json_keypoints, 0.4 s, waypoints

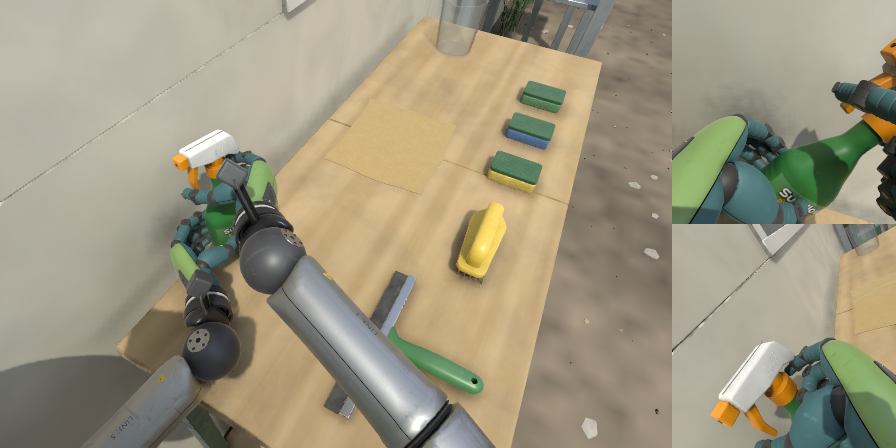R 589 321 167, 4 94 -33, 100 -5 0, 51, tips 15 2 124, 15 92 125, 6 43 75, -10 40 66, -21 39 60. L 582 321 64, 99 11 -10, 11 -99 0, 45, tips 16 -17 124, 20 -77 125, 4 -77 125, -13 -77 121, -28 -74 109. Camera 262 -35 600, 59 27 -76, 46 -89 4
{"right": {"points": [583.7, 207.5, 206.3, 553.5, 322.3, 166.9, 624.6, 318.9, 166.6], "thumb": [15.3, 1.5, 124.4], "index": [14.9, 92.1, 125.1], "middle": [5.9, 43.4, 74.7], "ring": [-10.1, 40.4, 66.2], "little": [-20.8, 39.0, 59.5]}, "left": {"points": [463.0, 307.6, 76.5, 585.3, 289.0, 64.2, 578.0, 353.4, 64.2], "thumb": [16.3, -17.0, 124.4], "index": [20.5, -76.5, 125.1], "middle": [3.9, -77.1, 124.9], "ring": [-12.6, -76.7, 121.3], "little": [-27.6, -73.7, 109.2]}}

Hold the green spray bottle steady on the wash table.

{"right": {"points": [583.2, 215.2, 204.2, 553.1, 330.0, 164.6, 624.1, 326.5, 164.3], "thumb": [15.3, 1.7, 124.2], "index": [15.1, 92.1, 125.2], "middle": [6.0, 43.5, 75.1], "ring": [-10.2, 40.8, 66.4], "little": [-20.3, 39.0, 59.7]}, "left": {"points": [462.3, 307.4, 76.2, 583.7, 296.2, 64.0, 578.1, 345.6, 63.9], "thumb": [17.4, -42.5, 118.2], "index": [20.1, -62.3, 122.2], "middle": [4.3, -69.3, 123.1], "ring": [-12.4, -73.4, 120.8], "little": [-27.6, -73.2, 109.2]}}
